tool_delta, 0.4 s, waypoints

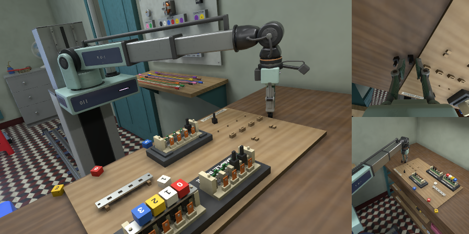R 273 306 722, 0 100 1, -42 1 -91, 26. Base. Camera 352, -6 38 92, 99 15 0

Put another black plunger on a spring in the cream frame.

R500500506499500500474 B500500500
